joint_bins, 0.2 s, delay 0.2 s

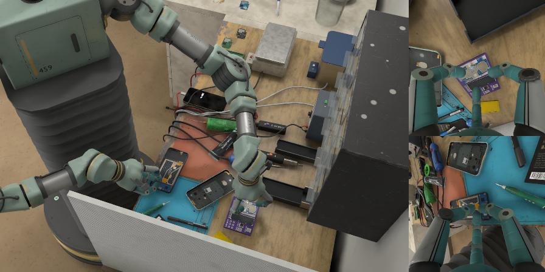R joints 54 18 -97 108 52 -51 -149, 359 130 61, 10 66 -74, -11 -73 -67, 8, tips 0 -12 146, 10 6 147, -10 6 147. L joints 50 40 -58 73 86 -99 -76, 555 351 36, 6 6 -100, 68 73 9, 44, tips 0 30 133, 26 -15 133, -26 -15 133. Torso joints 432. Base. Camera 1015 -79 1259, -50 29 -82, 48 87 1

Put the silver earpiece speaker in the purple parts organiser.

128 128 128 128 128 128 128 15 128 128 128 128 128 128 128 128 128 127 128 127 132 128 123 182 54 128 125 127 125 130 127 131 130 127 128 128 128 128
